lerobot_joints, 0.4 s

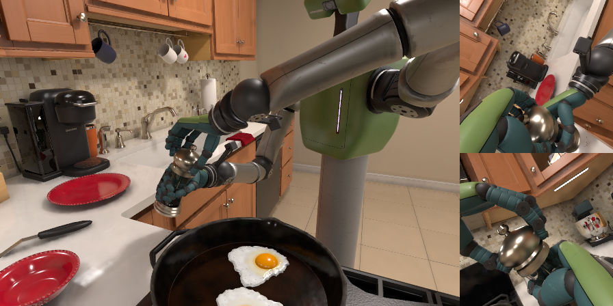R joints 21 3 -33 95 -23 -13 96, 622 84 1055, 49 86 -15, 79 -37 50, 0, tips 16 39 121, 20 58 123, 5 46 121, -12 52 119, -27 70 109. L joints 124 38 -135 102 -2 16 82, 582 67 1113, 41 -26 -88, -7 95 -31, 54, tips 16 -16 124, 21 -85 125, 3 -85 125, -13 -78 122, -28 -82 110. Camera 758 625 1313, -43 -85 -30, -89 46 -3
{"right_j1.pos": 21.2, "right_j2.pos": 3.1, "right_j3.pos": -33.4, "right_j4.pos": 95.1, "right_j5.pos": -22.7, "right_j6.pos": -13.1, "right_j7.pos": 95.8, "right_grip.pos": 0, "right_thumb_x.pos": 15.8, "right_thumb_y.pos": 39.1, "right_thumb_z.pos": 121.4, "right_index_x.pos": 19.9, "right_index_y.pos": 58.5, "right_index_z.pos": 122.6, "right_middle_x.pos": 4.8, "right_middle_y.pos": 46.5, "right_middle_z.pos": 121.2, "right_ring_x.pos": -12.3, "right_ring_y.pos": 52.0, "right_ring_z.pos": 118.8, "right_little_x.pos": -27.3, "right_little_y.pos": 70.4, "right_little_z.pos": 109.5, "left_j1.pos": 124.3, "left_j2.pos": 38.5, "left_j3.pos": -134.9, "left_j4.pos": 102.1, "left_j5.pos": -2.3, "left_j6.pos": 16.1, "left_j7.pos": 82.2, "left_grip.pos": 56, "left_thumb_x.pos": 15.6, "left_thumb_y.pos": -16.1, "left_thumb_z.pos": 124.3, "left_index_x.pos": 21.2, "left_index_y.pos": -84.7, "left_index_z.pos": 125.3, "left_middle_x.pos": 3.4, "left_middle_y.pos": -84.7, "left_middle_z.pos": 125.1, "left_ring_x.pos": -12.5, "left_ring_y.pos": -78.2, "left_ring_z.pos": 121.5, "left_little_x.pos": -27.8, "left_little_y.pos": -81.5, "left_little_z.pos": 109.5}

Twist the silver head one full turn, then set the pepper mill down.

{"right_j1.pos": 21.2, "right_j2.pos": 2.8, "right_j3.pos": -33.6, "right_j4.pos": 95.0, "right_j5.pos": -23.2, "right_j6.pos": -13.3, "right_j7.pos": 95.4, "right_grip.pos": 0, "right_thumb_x.pos": 15.8, "right_thumb_y.pos": 62.1, "right_thumb_z.pos": 111.4, "right_index_x.pos": 19.9, "right_index_y.pos": 46.1, "right_index_z.pos": 118.6, "right_middle_x.pos": 4.8, "right_middle_y.pos": 45.7, "right_middle_z.pos": 120.8, "right_ring_x.pos": -11.6, "right_ring_y.pos": 49.9, "right_ring_z.pos": 118.6, "right_little_x.pos": -27.3, "right_little_y.pos": 69.4, "right_little_z.pos": 108.5, "left_j1.pos": 119.4, "left_j2.pos": 29.7, "left_j3.pos": -126.7, "left_j4.pos": 83.7, "left_j5.pos": -19.7, "left_j6.pos": 54.1, "left_j7.pos": 61.3, "left_grip.pos": 40, "left_thumb_x.pos": 17.2, "left_thumb_y.pos": -55.6, "left_thumb_z.pos": 111.3, "left_index_x.pos": 20.3, "left_index_y.pos": -64.9, "left_index_z.pos": 123.2, "left_middle_x.pos": 4.6, "left_middle_y.pos": -69.5, "left_middle_z.pos": 122.1, "left_ring_x.pos": -12.3, "left_ring_y.pos": -77.2, "left_ring_z.pos": 121.4, "left_little_x.pos": -27.8, "left_little_y.pos": -81.6, "left_little_z.pos": 109.5}
